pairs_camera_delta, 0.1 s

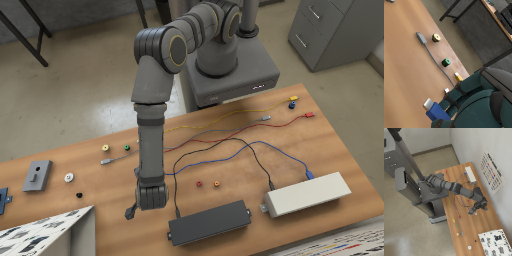R -143 172 692, 8 48 87, -53 -72 45, 12, tips 12 28 104, 17 52 105, 3 53 105. Base. Camera 769, -8 -48 -87

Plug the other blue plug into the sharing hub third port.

position x=-3 y=-4 z=-14 rotation rx=-0.9 ry=-5.1 rz=-9.7 grip=-12 thumb thumb_x=+1 thumb_y=+17 thumb_z=-6 index index_x=+0 index_y=-11 index_z=-4 middle middle_x=+0 middle_y=-5 middle_z=-3 | base forward=+0 left=+0 turn_left=+0.0
